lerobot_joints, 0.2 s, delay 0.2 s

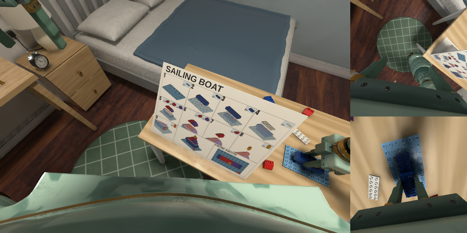R joints 73 101 -104 119 90 -62 -25, 265 -489 47, 0 0 -100, -91 42 0, 31. L joints 135 66 -102 112 158 -129 94, 419 328 380, 0 -1 -100, 0 -100 1, 110. Torso joints 283. Base. Camera 152 4 564, 46 2 -89, 5 -100 0
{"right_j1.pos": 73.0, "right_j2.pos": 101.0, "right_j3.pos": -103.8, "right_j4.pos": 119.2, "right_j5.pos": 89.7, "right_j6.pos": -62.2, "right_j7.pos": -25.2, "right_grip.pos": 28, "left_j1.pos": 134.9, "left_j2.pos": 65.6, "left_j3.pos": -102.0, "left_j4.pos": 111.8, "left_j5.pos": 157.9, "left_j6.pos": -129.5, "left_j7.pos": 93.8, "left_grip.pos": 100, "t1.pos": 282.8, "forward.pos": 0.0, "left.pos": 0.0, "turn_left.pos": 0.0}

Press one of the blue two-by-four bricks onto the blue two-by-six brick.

{"right_j1.pos": 73.1, "right_j2.pos": 100.3, "right_j3.pos": -102.3, "right_j4.pos": 115.8, "right_j5.pos": 98.9, "right_j6.pos": -64.6, "right_j7.pos": -30.9, "right_grip.pos": 0, "left_j1.pos": 134.9, "left_j2.pos": 65.5, "left_j3.pos": -102.0, "left_j4.pos": 111.8, "left_j5.pos": 158.0, "left_j6.pos": -129.5, "left_j7.pos": 93.8, "left_grip.pos": 100, "t1.pos": 282.7, "forward.pos": 0.0, "left.pos": 0.1, "turn_left.pos": 0.0}
